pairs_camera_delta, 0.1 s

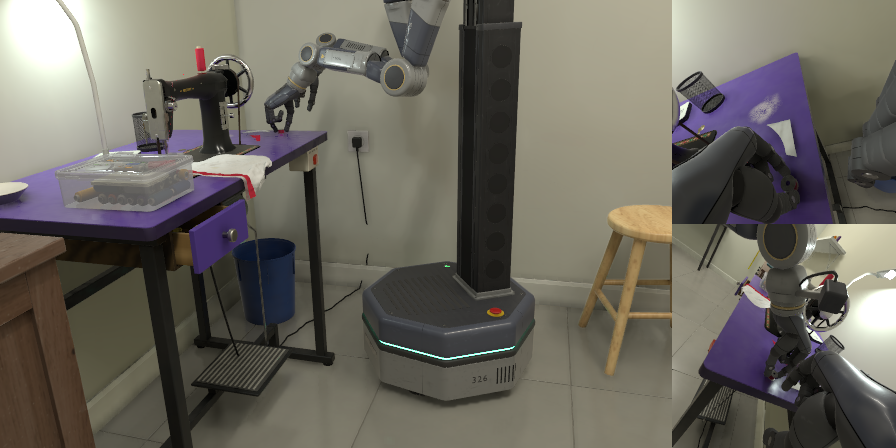R -100 -367 1860, -12 99 7, -53 -1 -85, 31, tips 15 15 124, 15 79 125, 6 44 74, -10 40 66, -21 39 60. L -162 -286 1785, 5 87 49, 100 -4 -3, 7, tips 15 -32 125, 15 -63 126, 6 -43 74, -10 -40 67, -21 -39 60. Base. Camera 1067, -5 -95 -32

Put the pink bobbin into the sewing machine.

R: position x=+0 y=+0 z=+0 grip=+1 thumb thumb_x=+0 thumb_y=+0 thumb_z=+0 index index_x=+0 index_y=+0 index_z=+0 middle middle_x=+0 middle_y=+0 middle_z=-1 ring ring_x=+0 ring_y=+0 ring_z=+0 little little_x=+0 little_y=+0 little_z=+0 | L: position x=+0 y=+0 z=+0 grip=-7 thumb thumb_x=+1 thumb_y=-6 thumb_z=-2 index index_x=+1 index_y=+6 index_z=-2 middle middle_x=+0 middle_y=+0 middle_z=-3 ring ring_x=+0 ring_y=+0 ring_z=-3 little little_x=+0 little_y=+0 little_z=-2 | base forward=+0 left=+0 turn_left=+0.0
